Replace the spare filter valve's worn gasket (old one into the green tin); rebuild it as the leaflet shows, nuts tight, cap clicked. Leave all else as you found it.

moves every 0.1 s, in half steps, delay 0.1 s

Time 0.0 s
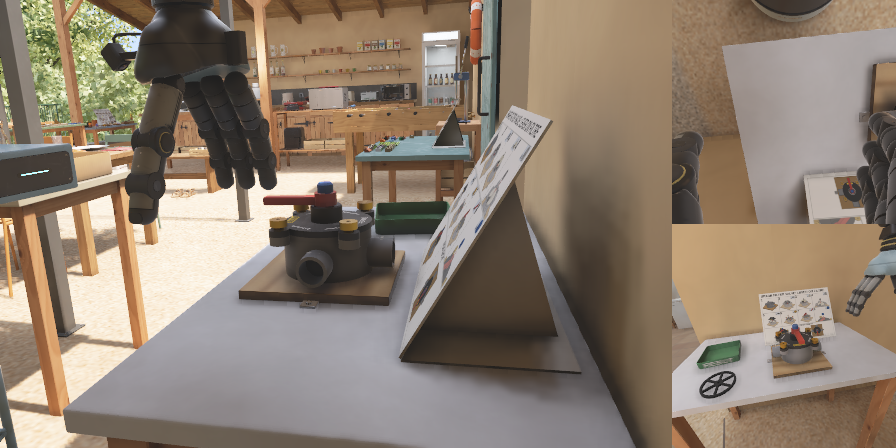C513 R462521393499600500539500592152t500408676i530590678m500590678r470590678e381375424

hold
Ri500503499r500503499
Ri500513494r500513494
Ri500520490r500520490
Ri500528483r500528483
Ri500522485r500522485
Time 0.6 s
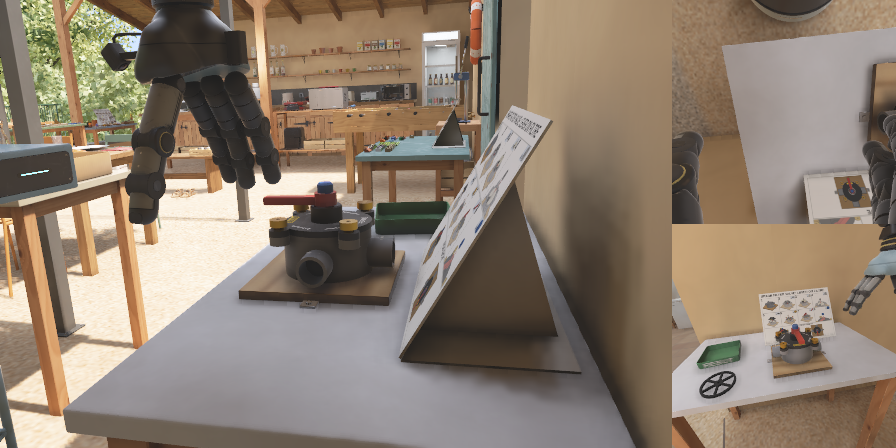C513 R462521393499600500539500592152t500408676i530606671m500590678r470606671e381375424

Ri500512491r500512491
Ri500506495r500506495
Ri500503497r500503497
hold
R504498516t500504500i500502498m500497500r500502498
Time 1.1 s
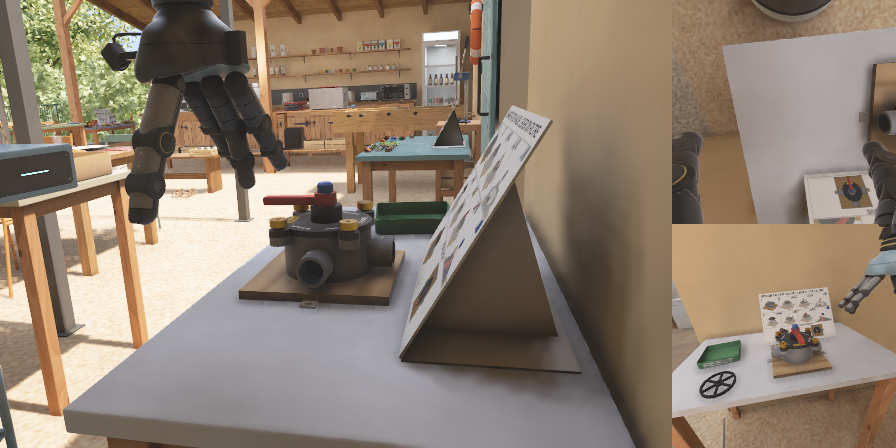C513 R462521393499600500539500592152t500407676i530622659m500590678r470622659e381375424

R513494540500498500500t500507500m500493500
R521490563500496500500t500510500m500490500
R524488570500496500500t500510499m500490499
R524490570500496500500t500510499m500490499
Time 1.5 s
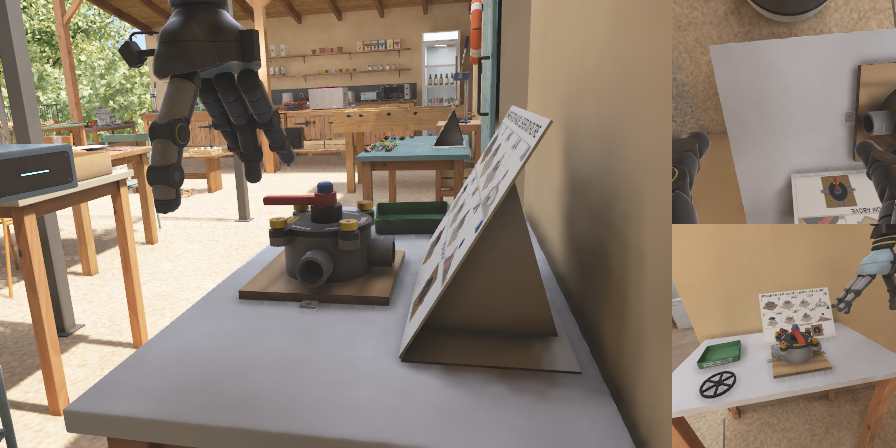C513 R465519402499600500537500593142t500416676i530622660m500581679r470622660e382374427

R522490569500496500500t500508500m500490500
R523490572500496500500t500507500m500490500
R522488573501496498500t500506500m500489500
R523488572501496498500t500507500m500489500
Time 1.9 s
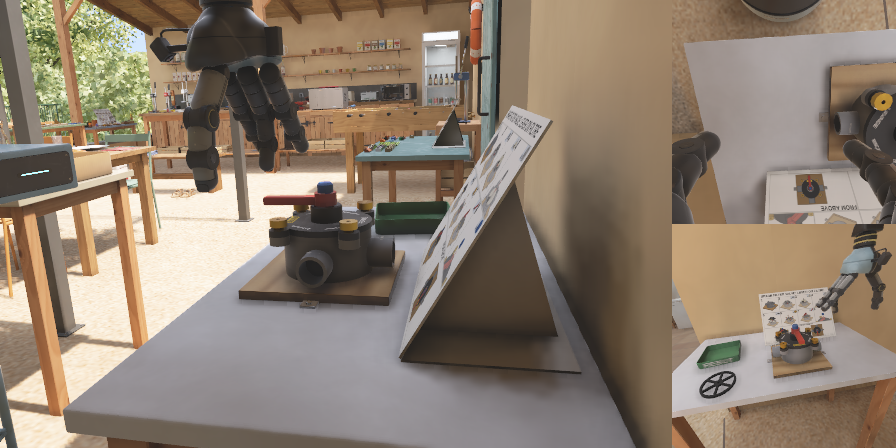C513 R470517416499600500535501594120t500426676i530622660m500568678r470622660e382374432

R523490572502496501500t500507500m500488500
R523490572502496501500t500508500m500488500
R523492572500496500500t500508500m500488500
R523488572501496498500t500509500m500489500
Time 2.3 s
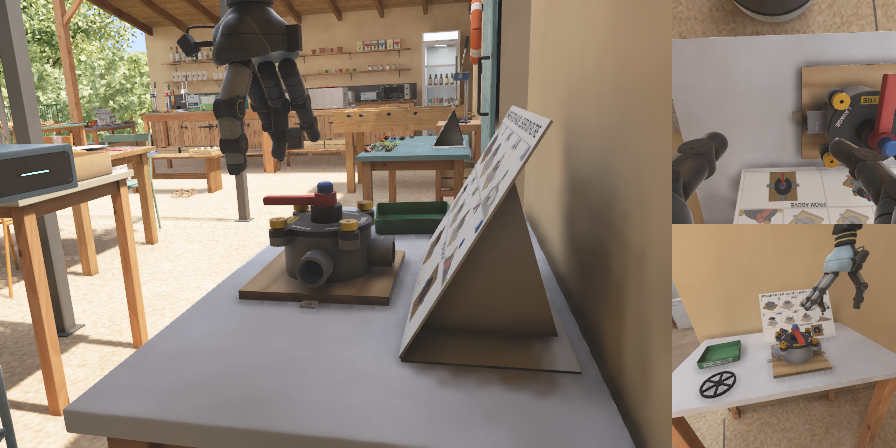C513 R475515430499600500532500595098t500433676i530622660m500554678r470622660e384374436

R524488570501496498500t500509499m500489500
R524490570500496500500t500509499m500495500
R523490572500496500500t500509500m500496500
R523490572500496500500t500509500m500498500
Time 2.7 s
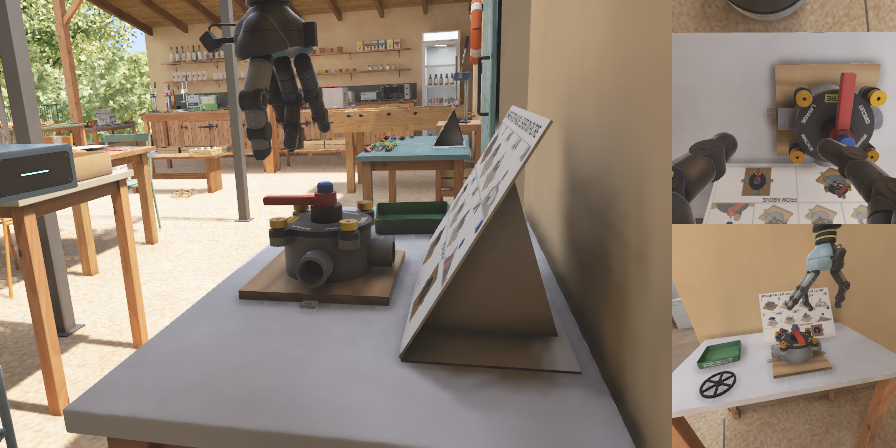C513 R480513444500600499530501595078t500443676i530622660m500544678r470622660e386374440

R521490571503496499500t500510500
R522490569503496499500t500501500m500498500
R523490567500496500500t500510499i500501499m500482497r500501499
R516492551500496500500t500502500i500503497m500499500r500503497
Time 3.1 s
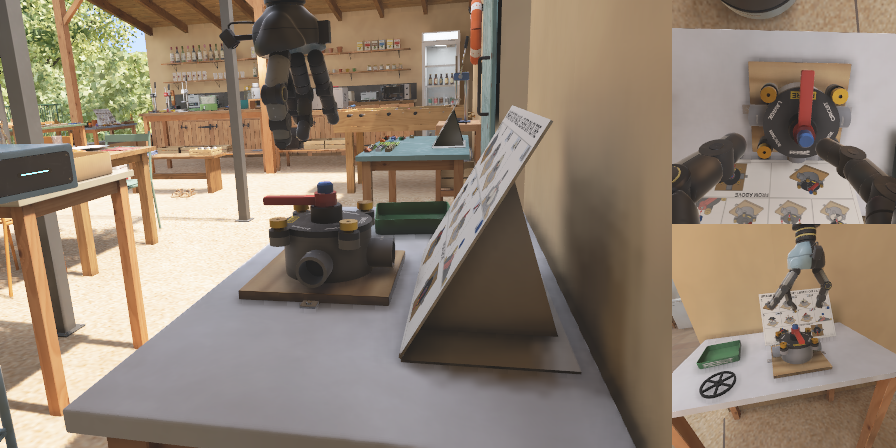C513 R484511458500600500527500596068t500450676i530622660m500541678r470622660e389376444

R508496526t500505500
Ri500505496r500505496
hold
Ri500503497m500502500r500503497
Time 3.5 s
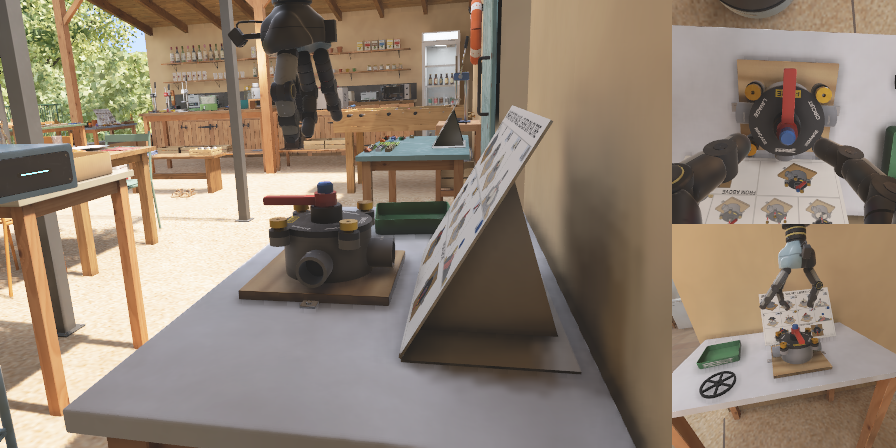C513 R486510463500600500526500597062t500455676i530623658m500540678r470623658e391377446

R503504499t500502500m500498500
R517522499t500505500m500494500
R533544499t500508500m500490500
R543556498500498500500t500511500m500495500
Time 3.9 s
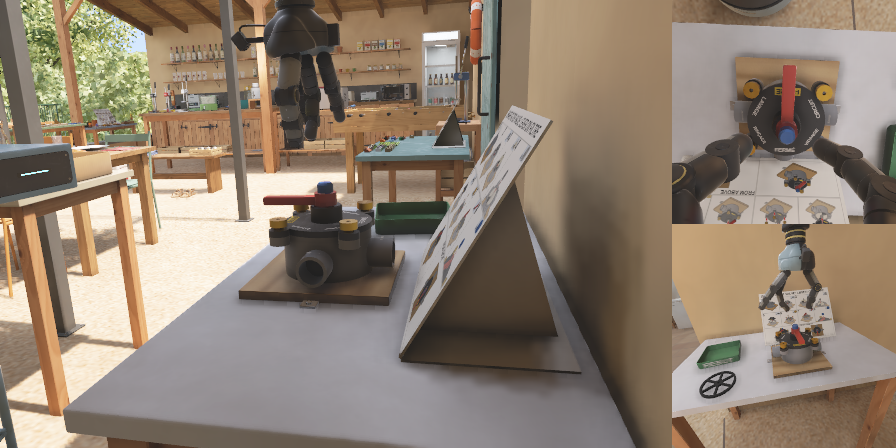C513 R488513463500600500526500597056t500458676i530625657m500538678r470625657e393377445

R539558497t500505500m500495500
R523562500t500505500m500496500
R507566500t500503499i500499501m500494499r500499501
R500556500t500514497i500494505m500480494r500494505
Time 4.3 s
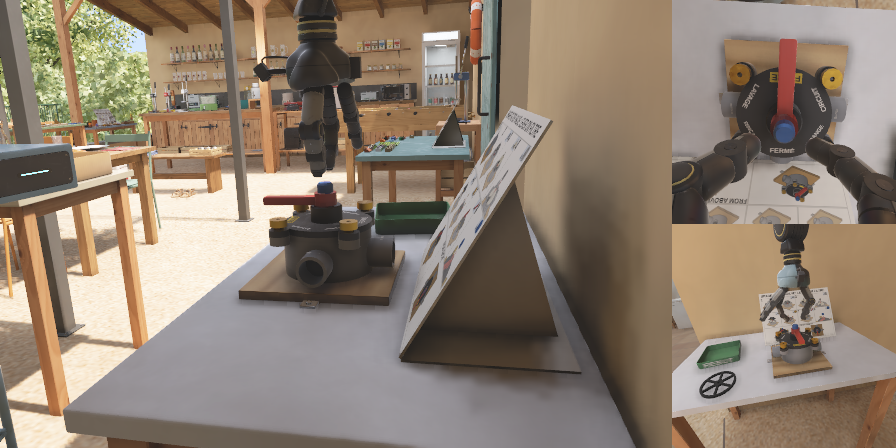C513 R495526463499600500525500597042t500465676i530625657m500531678r470625657e404384444

R498540499t500502500i500500501m500499500r500500501
R499520502t500507499i500498501m500492498r500498501
R498508499t500496501i500503497m500509503r500503497
hold
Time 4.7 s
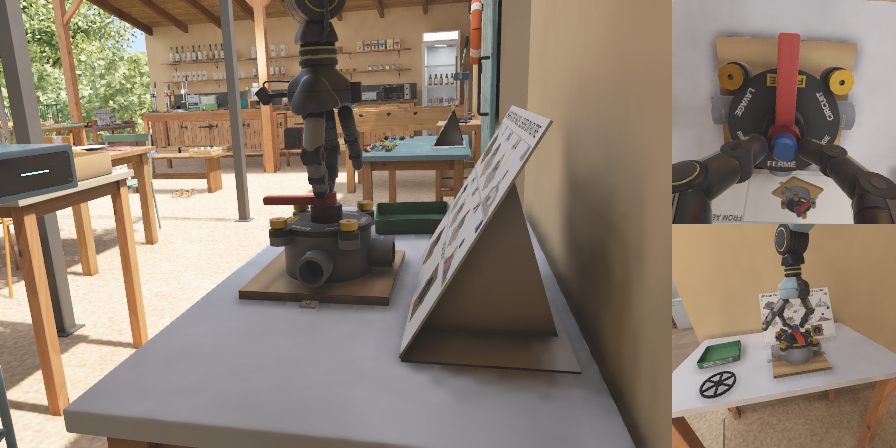C513 R494533463500600500525500597027t500472675i530622659m500523676r470622659e409387444

Rt500496501m500509502
Rt500498501m500502501
Rt500503501m500495500
Rt500507500m500491500
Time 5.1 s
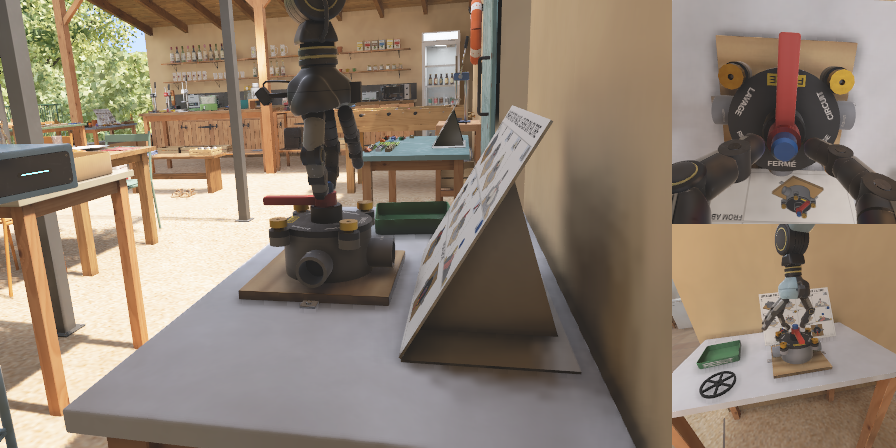C513 R495533463500600500525500597038t500469676i530624657m500530678r470624657e409387444

Rt500510500m500489500
Rm500493500
Rt500503498i500498502m500493497r500498502
Rt500502498
Rt500506498i500497503m500490496r500497503
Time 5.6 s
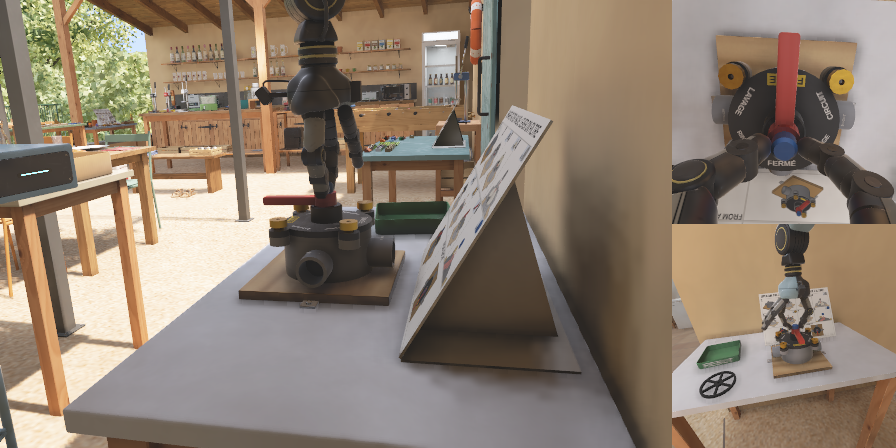C513 R495532463500600500525500597024t500476676i530624657m500523679r470624657e409387444

Ri500496504m500491498r500496504
Ri500496504r500496504
Rt500507499i500496503m500490498r500496503
Rt500507498i500498501m500488497r500498501
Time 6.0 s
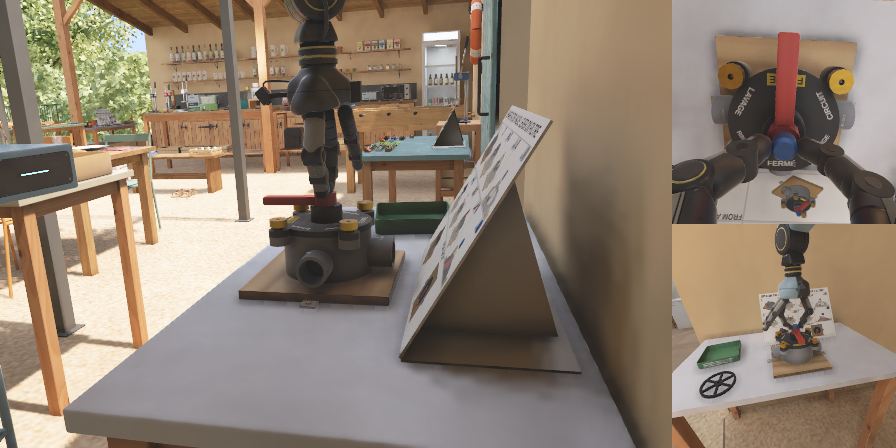C513 R495532463500600500525500597022t500476676i530621661m500522678r470621661e409387444

Rt500508498m500487496
Ri500498502m500486495r500498502
Rt500509497i500497502m500485495r500497502
hold
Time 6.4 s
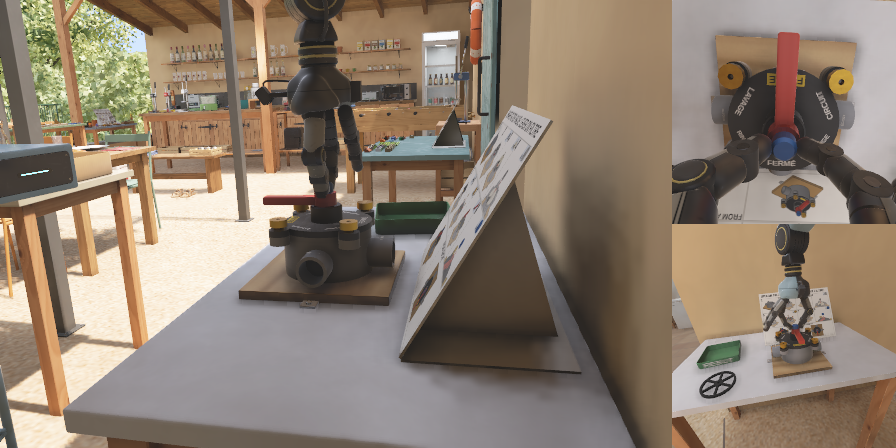C513 R495532463500600500525500597021t500477676i530618662m500521678r470618662e409387444

Rt500511496i500498502m500483494r500498502
Rt500512496i500498501m500482494r500498501
Rm500481493
Rt500513495i500499500m500480492r500499500
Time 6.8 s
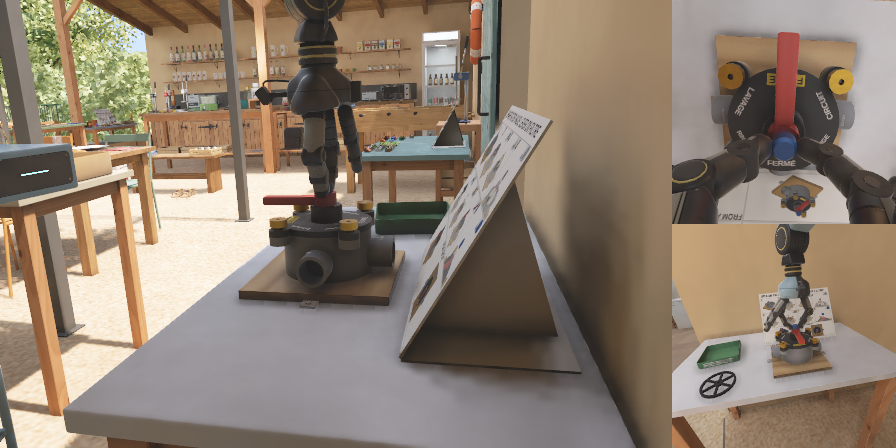C513 R495532463500600500525500597021t500477676i530615665m500521678r470615665e409387444

Rt500514495i500499501m500480492r500499501
hold
Rt500515494i500497502m500479492r500497502
Rt500516494m500478491
Rt500517493i500498501m500476490r500498501
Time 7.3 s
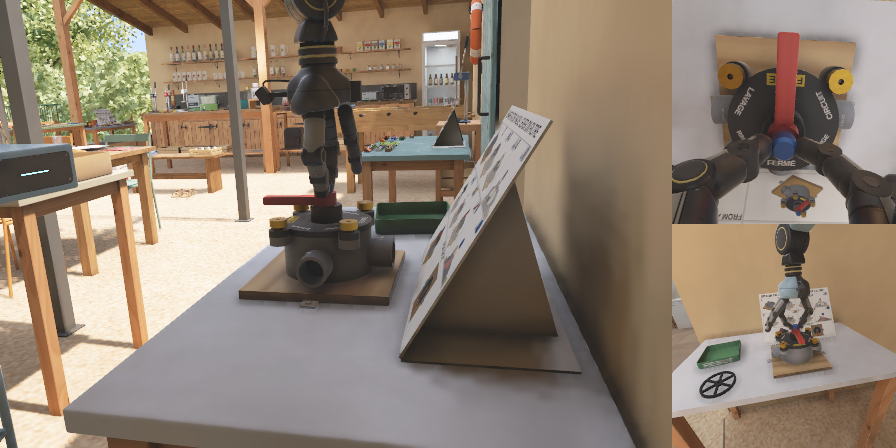C513 R495532463500600501525499597019t500477676i530610668m500519677r470610668e409387444

hold
Rt500518492i500498501m500474489r500498501
R498498499
R498496499t500520492i500498502m500472488r500498502
R500494500
R500492500t500521491i500498501m500470486r500498501
Rt500522491i500498501m500469486r500498501
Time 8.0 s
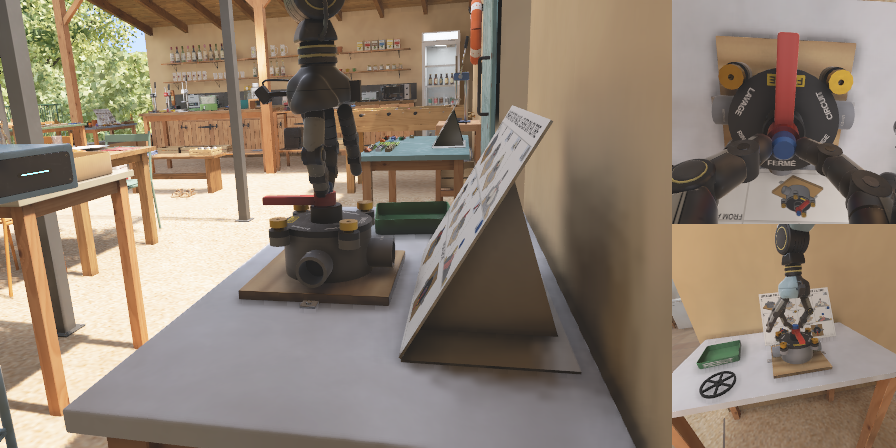C513 R494532463500600500525500597019t500477676i530608670m500520678r470608670e408387444

R500492500i500498501m500467484r500498501
R500496500t500523490i500498501r500498501
R500498500t500520491i500494503m500470486r500494503
R500496500t500516494i500492504m500476490r500492504
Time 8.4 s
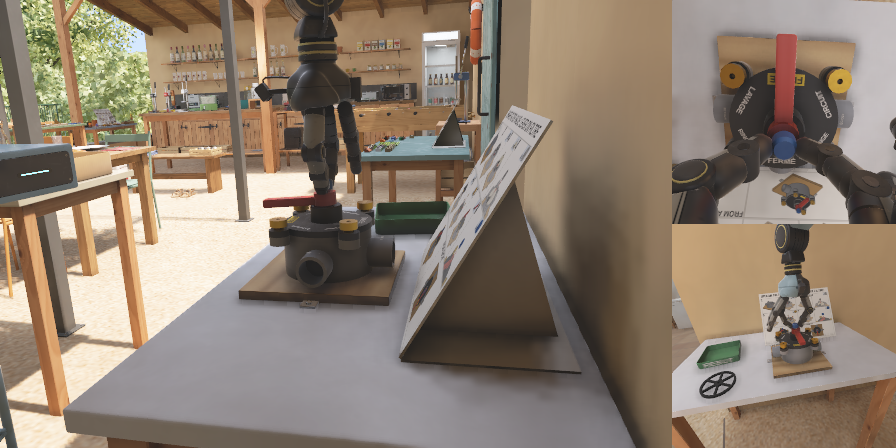C513 R495531463500600500525500597019t500478675i530605671m500520678r470605671e408387444

Ri500492504r500492504
R500498500i500494503r500494503
Ri500496502m500475490r500496502
hold
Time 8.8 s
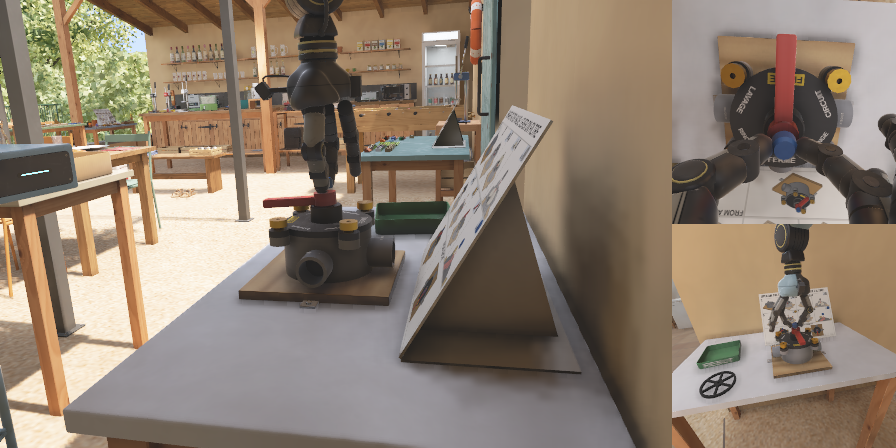C513 R495531463500600500525500597019t500478675i530597675m500520678r470597675e408387444

hold
R505482508500494500500t500514495i500499501m500478491r500499501
R515468523500486500500t500511496m500482493
R537474559500470500500t500510496m500484494e517512522
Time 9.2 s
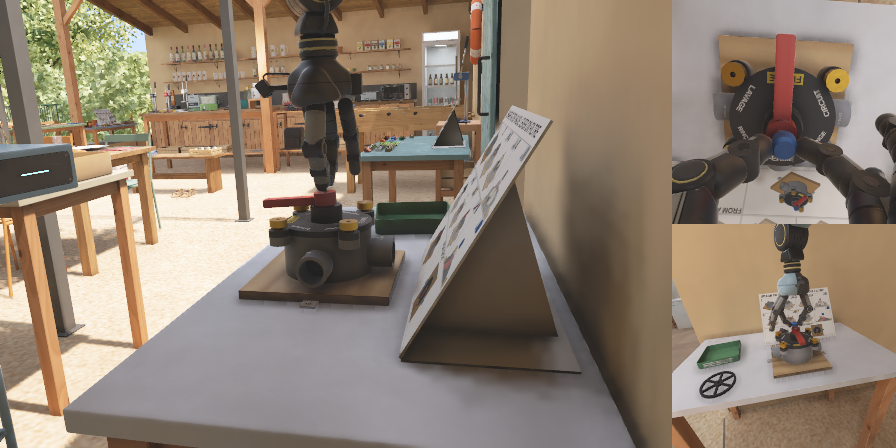C513 R495528464500600500522500597020t500478675i530595676m500520678r470595676e407386444

R556496594500454500500i500499500r500499500
R572516614500444500500t500510497
R571528612498442499500
R562552599498442499500
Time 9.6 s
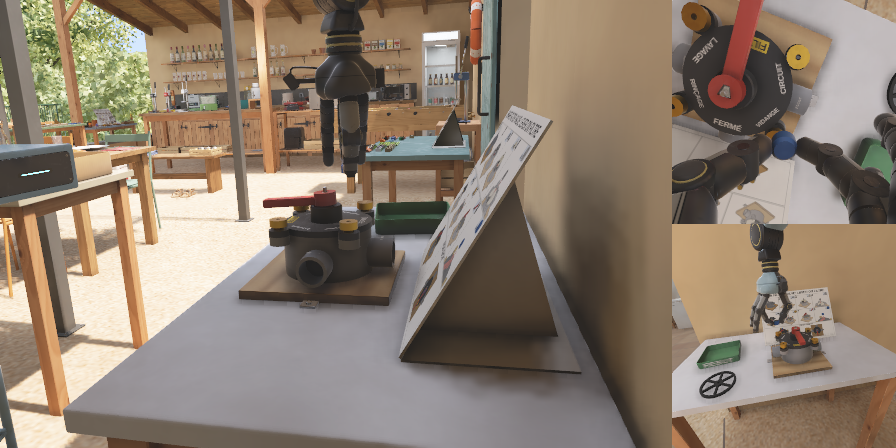C513 R507528482499600500490500600020t500477676i530594677m500521678r470594677e415392449

R553582587501442498500
R539610563501442498500m500485495
R528624540501442498500t500510497m500486495
R515628523501444498500t500509497
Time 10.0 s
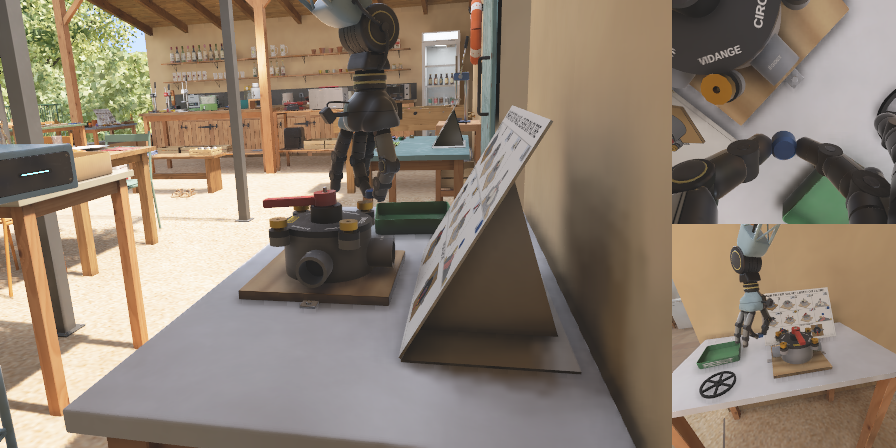C513 R517545498499600499452500587020t500477676i530594676m500521678r470594676e431408454

R507620511501450498500m500487496
R502588501502470497500
R498552499502488497500
R498520499
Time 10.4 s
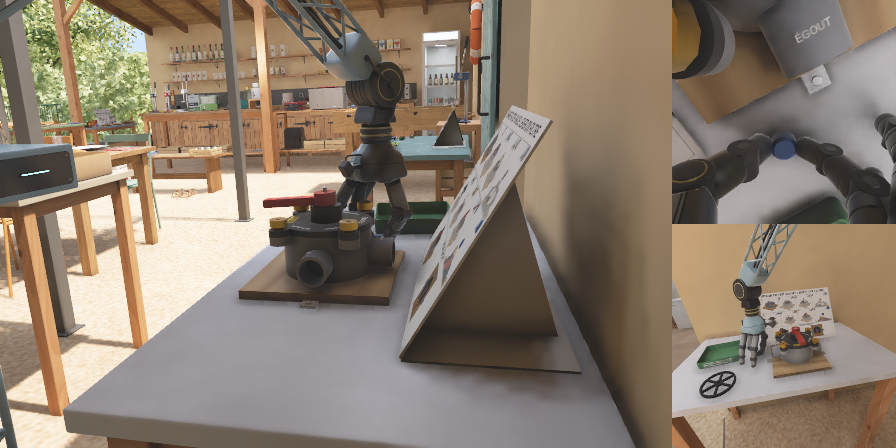C513 R519567500499600500429500570021t500477676i530594676m500521678r470594676e442423455

R498506499t500507497m500489496
Rt500505499i500502499m500493498r500502499
Rt500506498i500503499m500492497r500503499
Rm500491497
R500500500t500507498i500501500m500490497r500501500
Ri500498501r500498501
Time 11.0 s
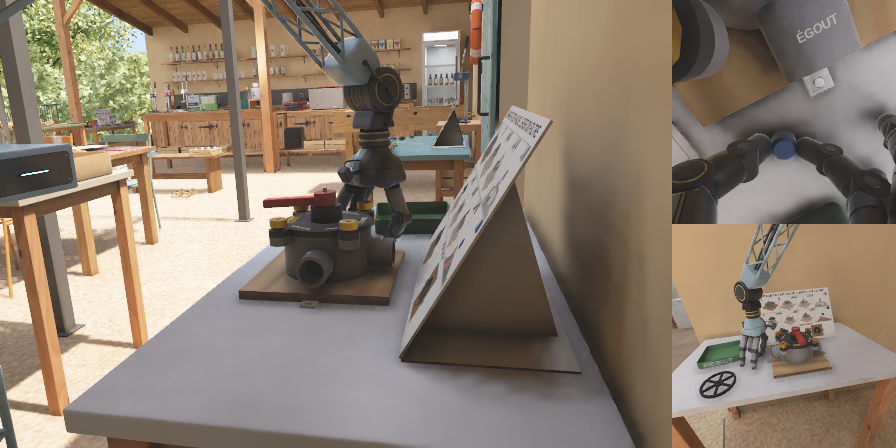C513 R518567500500600500428500570021t500477676i530597675m500521678r470597675e442424454

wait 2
R499502497500498500500m500491497
R499504497t500503499m500496499
Rt500499500i500501500m500500501r500501500
R499504497500502500500m500501500
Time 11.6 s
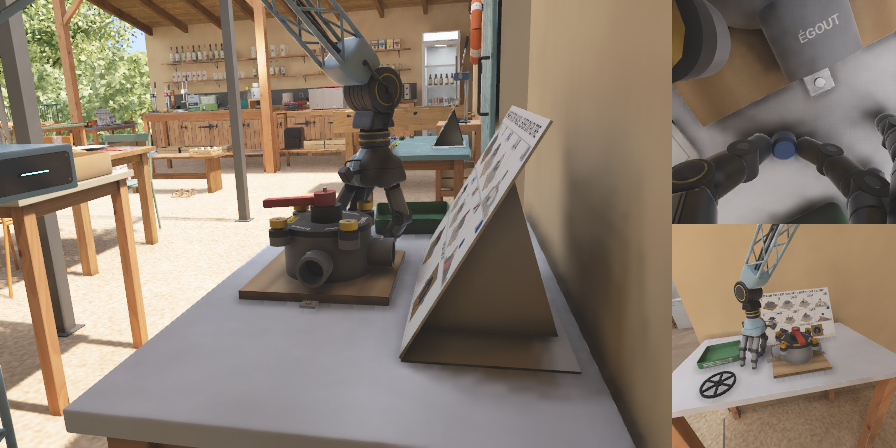C513 R519568500500600500428500569021t500477676i530595676m500521678r470595676e442424454

R498502499t500499500
R498496499500502500500t500499500m500502500
R498470499500508500500t500498500i500499500m500503500r500499500
R499436497500516500500t500494500i500505497m500507500r500505497
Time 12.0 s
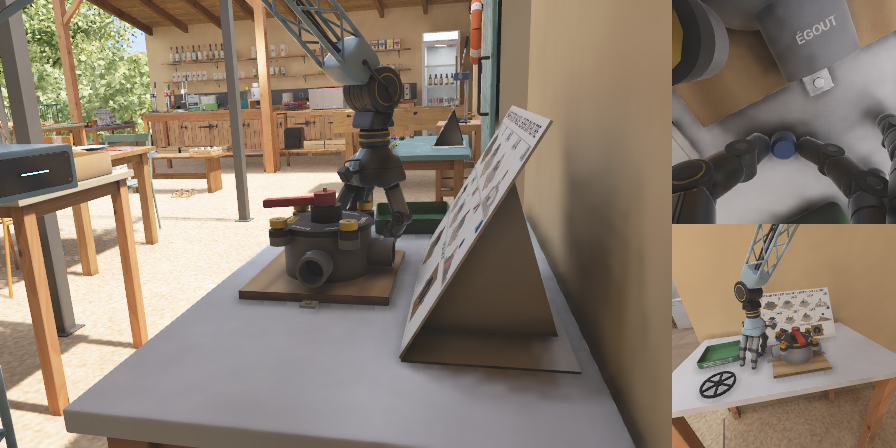C513 R518567500500600500429500570025t500475676i530596676m500523678r470596676e442424454

R494398490500534500500t500491500i500515491m500509500r500515491
R486380480500548500500t500490500i500522487m500510500r500522487
R476378462499558502500i500518488r500518488
R464390444501560503500i500513490m500503500r500513490
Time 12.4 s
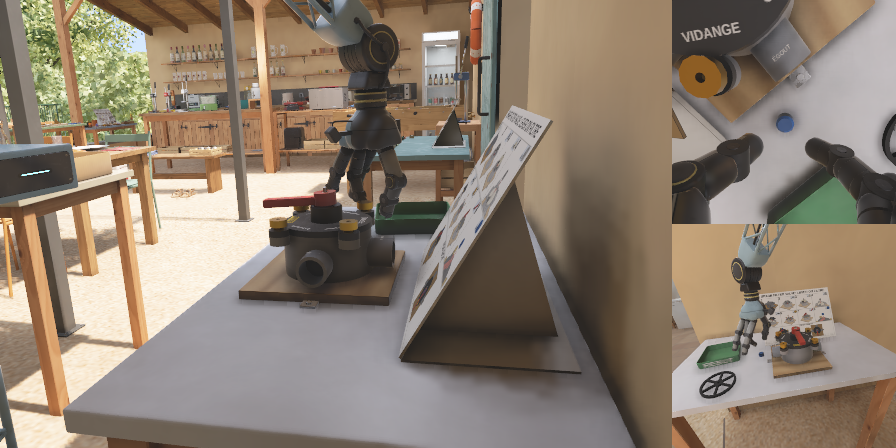C513 R517547498501600500449500586043t500466676i530614666m500533678r470614666e434412454

R452414420501560503500i500505496r500505496
R440434404499560502500i500509492r500509492
R434450396499560502500
R434462396501558503500i500505496r500505496
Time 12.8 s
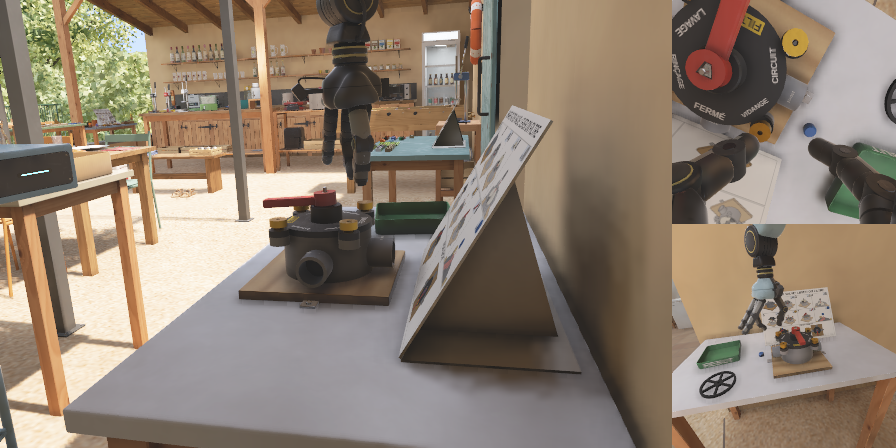C513 R506530482501600500489500599048t500463676i530621661m500534678r470621661e419396450

R439476403501552503500i500504496r500504496
R450490419499542502500i500503497r500503497
R470498452499526502500i500501499r500501499
hold
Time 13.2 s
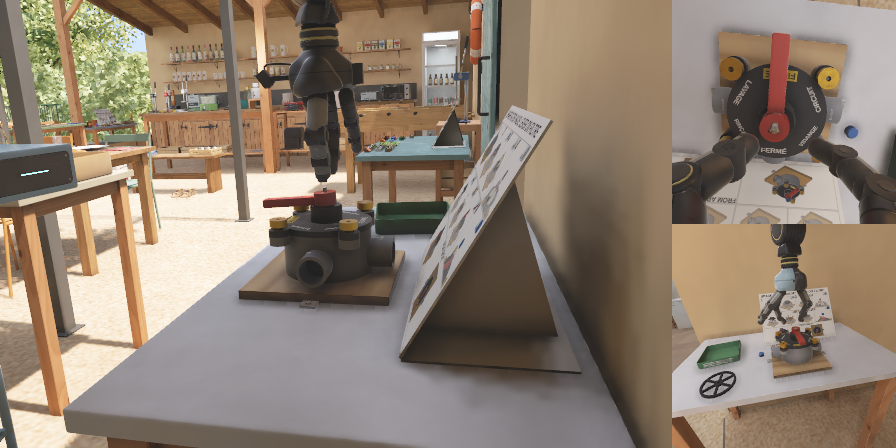C513 R495526464501600500523500597048t500463676i530625657m500534678r470625657e406385445

hold
hold
hold
R499518497500498500500
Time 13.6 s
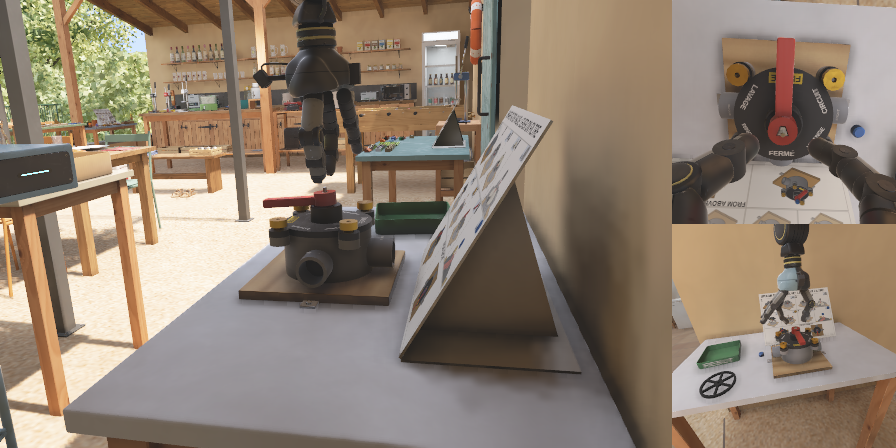C513 R494526463500600500525500597048t500463676i530625657m500534678r470625657e405385444

R499536497
R499544497500498500500
R500536500
R499528502
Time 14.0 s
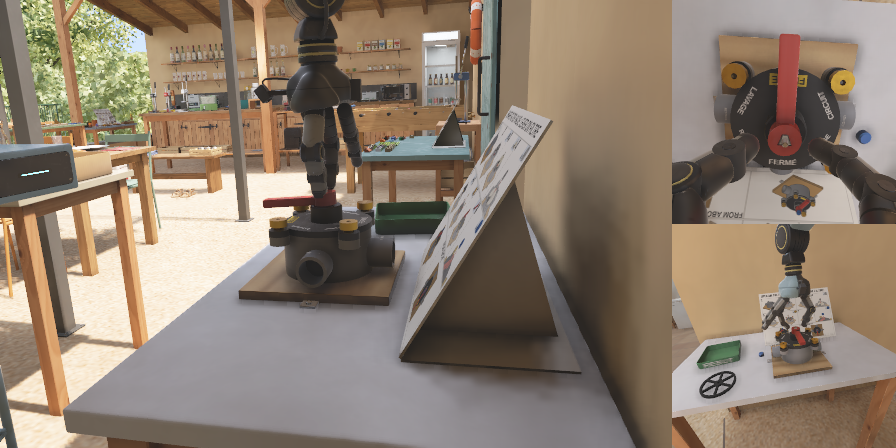C513 R494532463500600500524500597048t500463676i530625657m500534678r470625657e408387444

R500522500
hold
R500502500
hold
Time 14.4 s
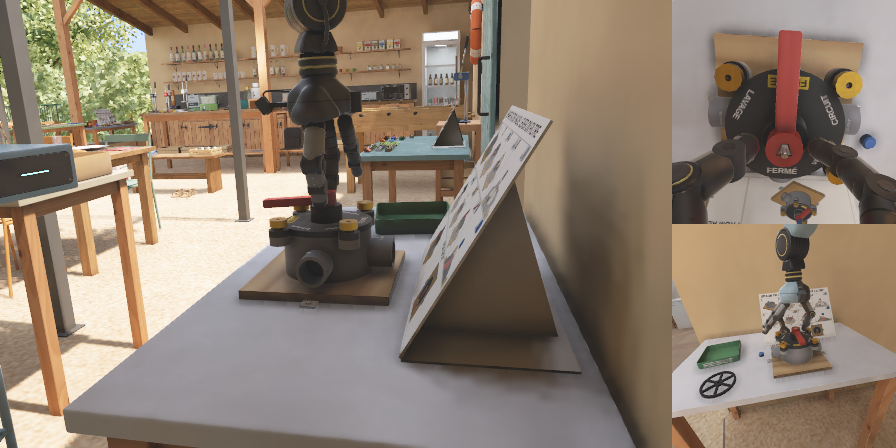C513 R494536463500600500524500597048t500463676i530625657m500534678r470625657e411389444

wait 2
Rt500504500m500496500
Rt500507500m500492500
Rt500510500m500490500
Rt500501500m500498500
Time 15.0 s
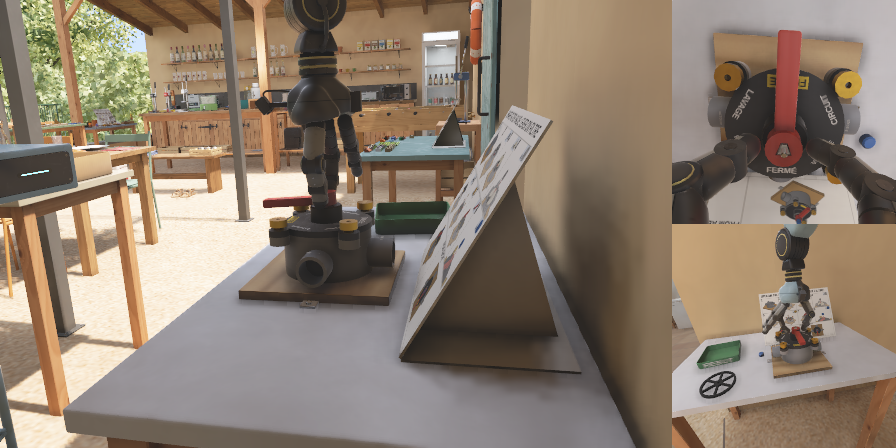C513 R494536463500600500524500597042t500466676i530625657m500531678r470625657e411389444

Rt500507498i500497502m500490497r500497502
Rt500513495i500494505m500479492r500494505
Rt500521493i500493506m500469487r500493506
Rt500520493i500492506m500470487r500492506
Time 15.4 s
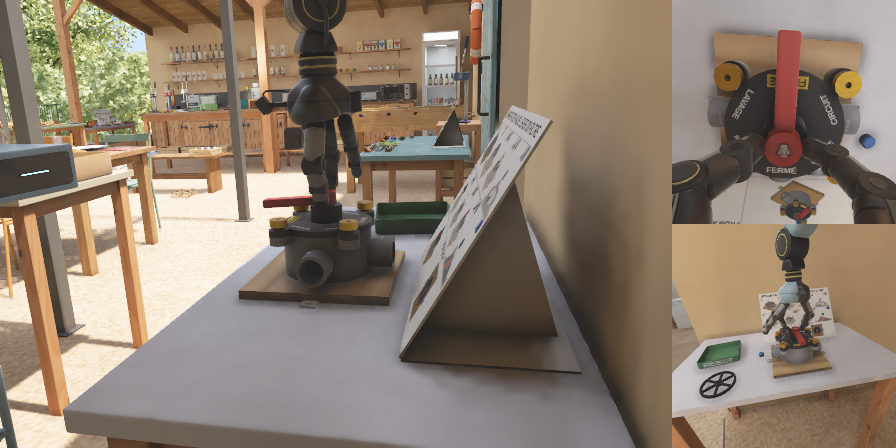C513 R494536463500600500524500597031t500471675i530622659m500525678r470622659e411389444

R498492499t500520493i500492506m500470487r500492506
R500478500i500492506r500492506
R497456494i500492505r500492505
R495436485i500492505r500492505
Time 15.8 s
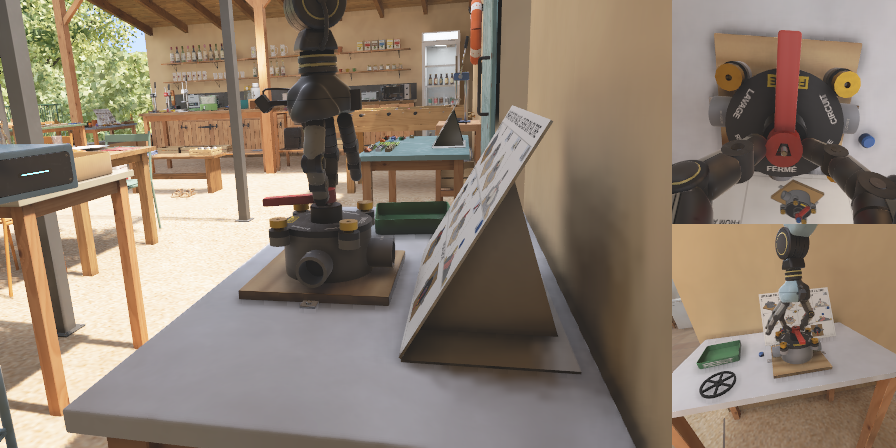C513 R494535463500600500524500597030t500472675i530613667m500525677r470612667e410388444

R484444456i500492505m500469487r500492505
R473476416i500492505r500492505
R463514390i500492504r500492504
R461534382e487496460
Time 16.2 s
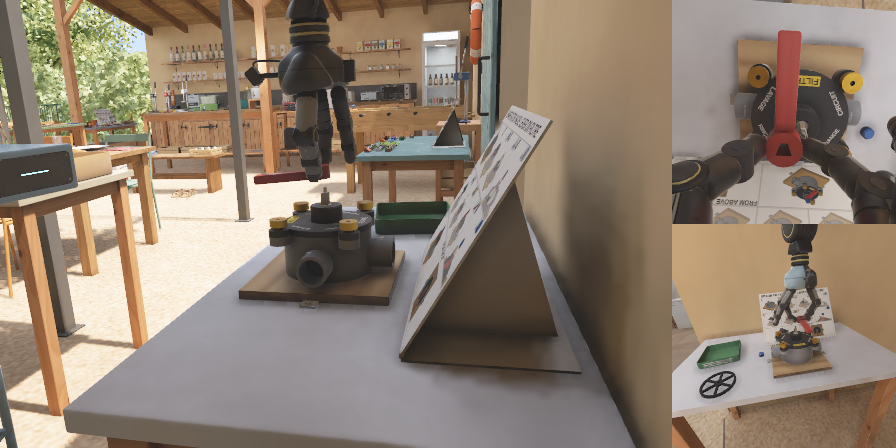C513 R491525455501600500524500597030t500472675i530603673m500525677r470603673e402383441

R460540383
R460542383i500497501r500497501
R460542383
R459542385
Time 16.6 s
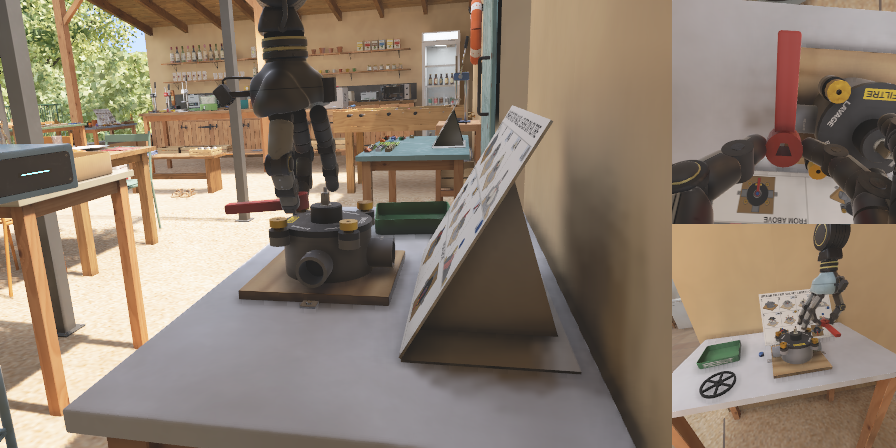C513 R483533431500600500524500597029t500472675i530597675m500525677r470597675e400383431

R461540386
R462540384497502501500
R462540384
R461542386
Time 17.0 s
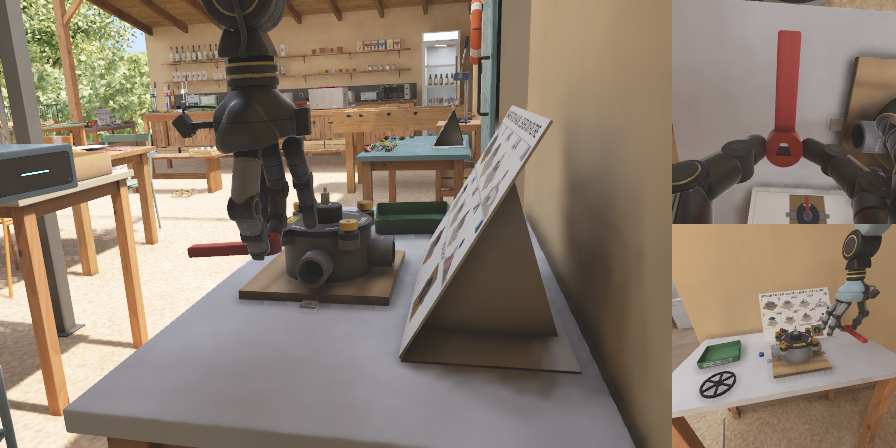C513 R475541408500600500524500597029t500472675i530595676m500525677r470595676e399385420

R461548386
R463556390
R468570409
R476582435
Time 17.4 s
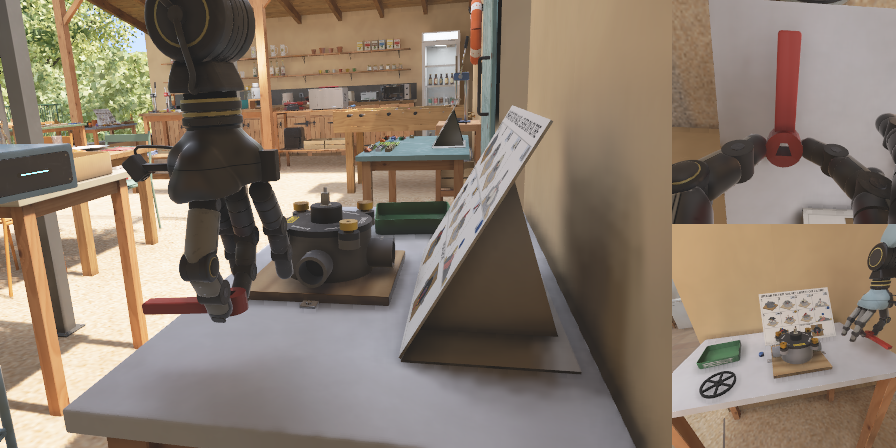C513 R467551385500600500524500597029t500472675i530595676m500525677r470595676e399390407

R487578462
R495556485
R499528497
hold
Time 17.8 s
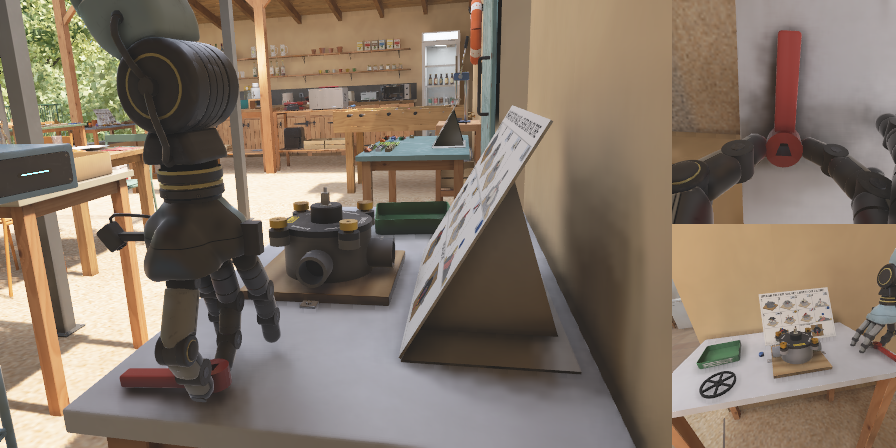C513 R464566376500600500524500597029t500472675i530595676m500525677r470595676e405399398

hold
hold
Rt500510497m500484495
R500500500500498500500t500501500m500499500
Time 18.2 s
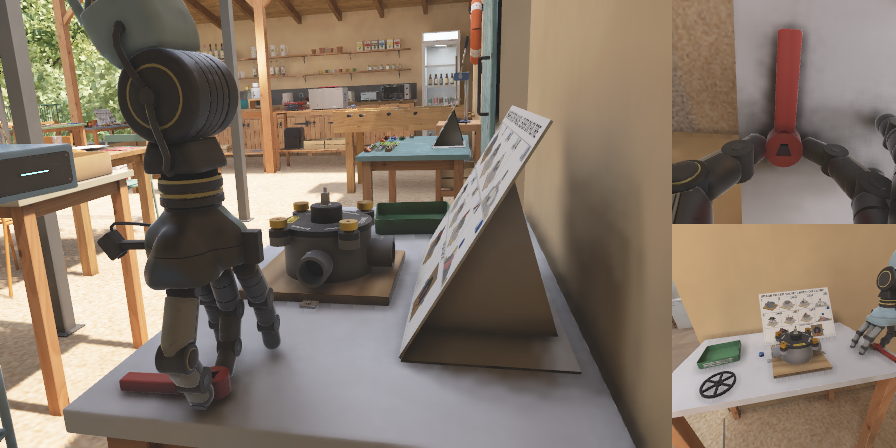C513 R464567376500600500524500597030t500472675i530595676m500525677r470595676e406399398

Rt500499500m500501500
R500500500500502500500
Rt500499500
R499494502t500499500m500500499
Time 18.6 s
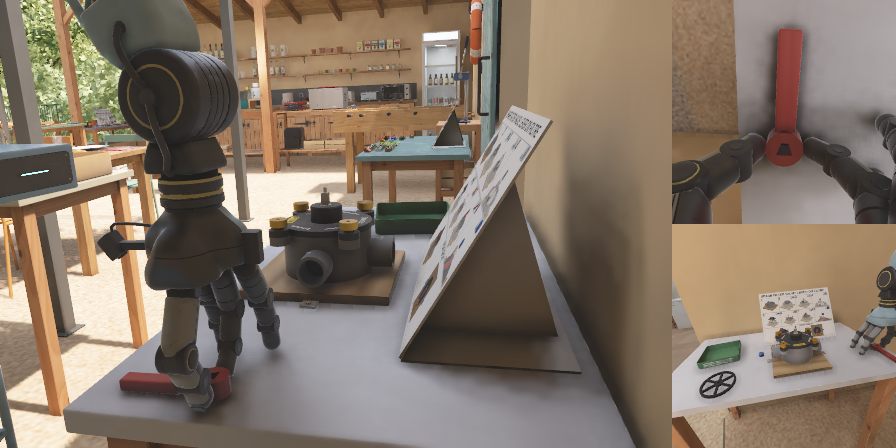C513 R464567376500600500525500597034t500470675i530595676m500528678r470595676e406399398

R500474507t500495500i500502499m500504500r500502499
R501454514t500492500i500515492m500508500r500515492e480470523
R505450531i500517491r500517491e481468533
R507464544t500497500i500516490m500504500r500516490e489474535
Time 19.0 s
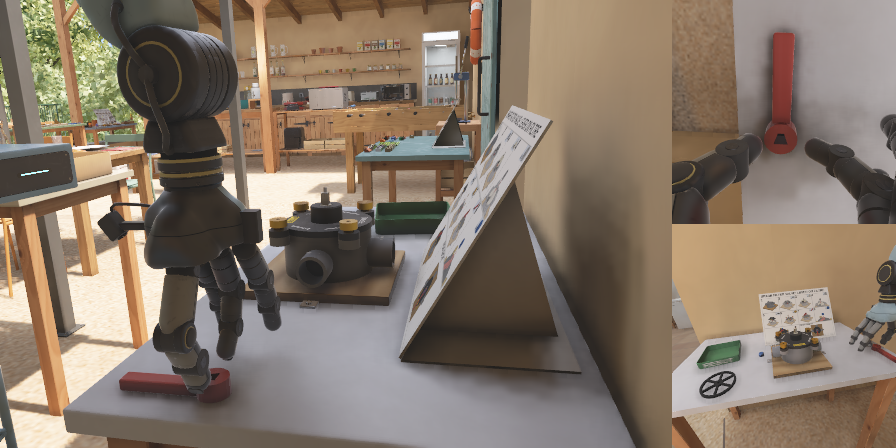C513 R464561378500600500525500597044t500465676i530603672m500532678r470603672e404396400

R506482536i500515489r500515489e495486525
Ri500513490r500513490e498494511
Ri500509493r500509493
Ri500505496r500505496
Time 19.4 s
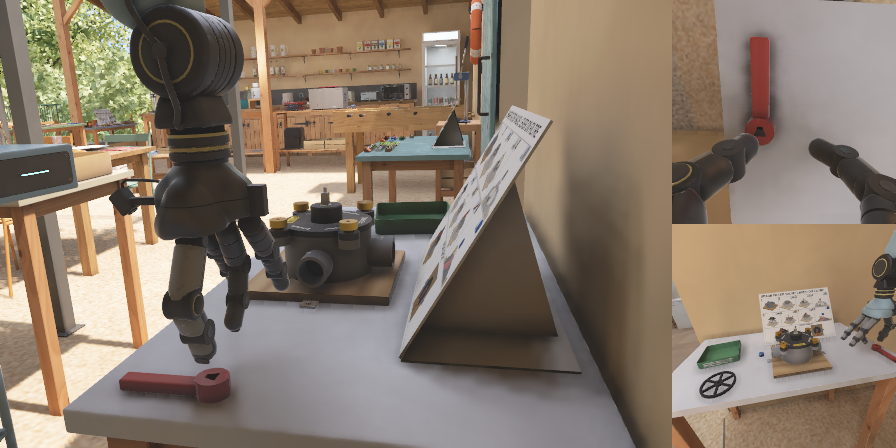C513 R465557383500600499525501597048t500463676i530621660m500535678r470621660e402393405

hold
Rt500497501i500500501m500503501r500500501
Rt500484505i500491507m500516504r500491507
Rt500464505i500478515m500530504r500478515
R500498500t500452500i500473517m500545500r500473517
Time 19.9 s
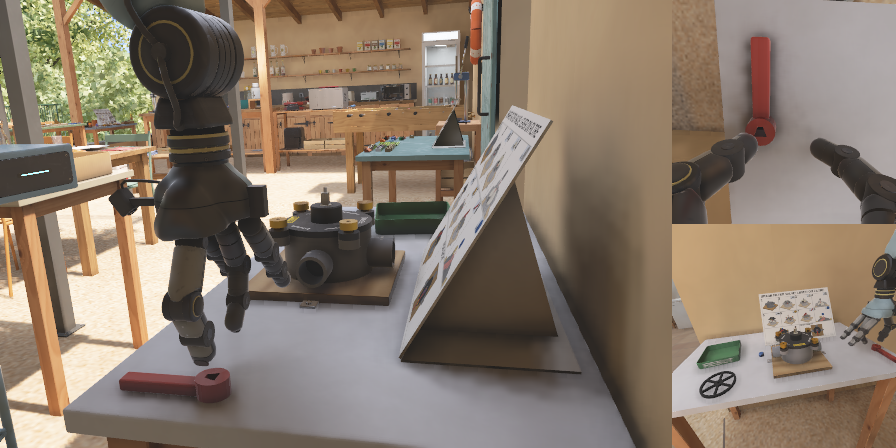C513 R465557383500600500525500597056t500460677i530623659m500539679r470623659e402393405

Rt500461497i500482510m500541496r500482510
Rt500477496i500494503r500494503
Rt500487496
hold
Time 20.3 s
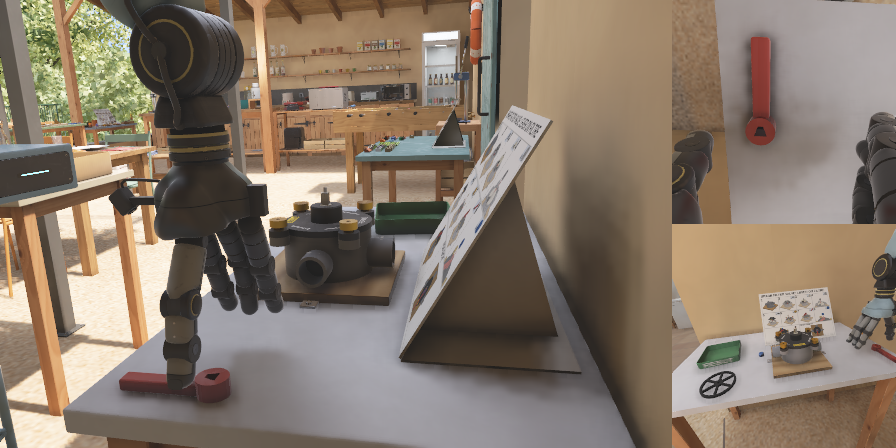C513 R465557383500600500525500597149t500415678i530591680m500587679r470591680e402393405

Ri500505496m500501500r500505496
R501490503500516500500t500501499i500497498m500496500r500497498
R500470507501546498500t500505500i500494498m500492501r500494498
R503456518501572498500t500509500i500490498m500490500r500490498
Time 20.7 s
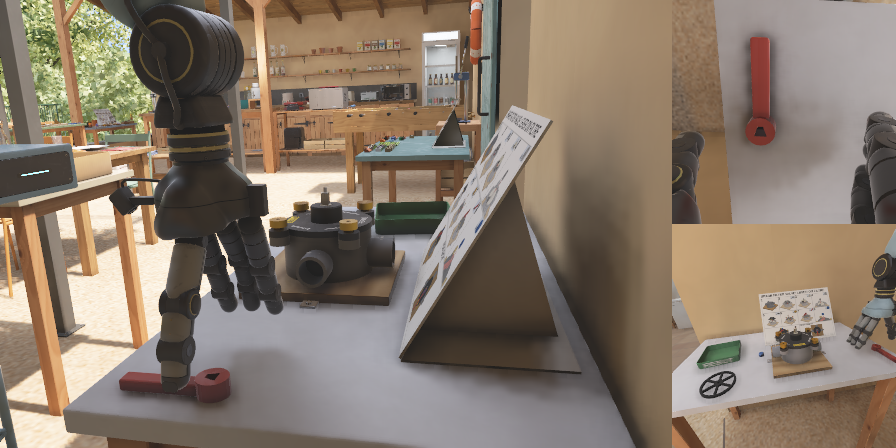C513 R465557383500600500528500596152t500409676i530590680m500589678r470590680e402392406

R502454529500582500500t500510500i500494498m500490500r500494498
R505462538502582501500t500510499i500493498m500490499r500493498
R509470545502580501500t500508499i500492499m500489499r500492499
R507476546502580501500t500507500i500490500m500489500r500490500
